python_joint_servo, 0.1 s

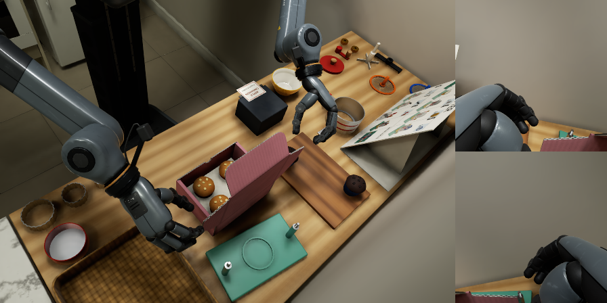R joints 54 94 -76 97 64 -10 94, 675 -439 221, 42 57 -71, 82 -57 3, 36, tips 17 21 123, 26 72 125, 6 75 125, -15 73 121. L joints 91 36 -105 78 33 -21 143, 737 -87 214, 16 -70 -70, -98 -21 -1, 36, tips 17 -20 123, 26 -73 125, 6 -73 124, -15 -73 121. Torso joints 727. Base. Camera 819 -636 819, -26 51 -82, 78 62 13
right.servo_j([0.939, 1.644, -1.320, 1.689, 1.113, -0.169, 1.638])
right.gripper.move(0.036)
right.move_thumb(0.017, 0.021, 0.123)
right.move_index(0.026, 0.072, 0.125)
right.move_middle(0.006, 0.075, 0.125)
right.move_ring(-0.015, 0.073, 0.121)
left.servo_j([1.584, 0.623, -1.836, 1.363, 0.577, -0.368, 2.492])
left.gripper.move(0.036)
left.move_thumb(0.017, -0.020, 0.123)
left.move_index(0.026, -0.073, 0.125)
left.move_middle(0.006, -0.073, 0.124)
left.move_ring(-0.015, -0.073, 0.121)
torso.move(0.727)
base.move(0.000, 0.000, 0.000)

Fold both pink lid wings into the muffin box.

right.servo_j([0.974, 1.608, -1.348, 1.658, 1.180, -0.174, 1.601])
right.move_thumb(0.017, 0.020, 0.123)
right.move_middle(0.006, 0.073, 0.124)
left.servo_j([1.598, 0.569, -1.853, 1.297, 0.623, -0.360, 2.493])
left.move_thumb(0.017, -0.021, 0.123)
left.move_index(0.026, -0.072, 0.125)
torso.move(0.726)
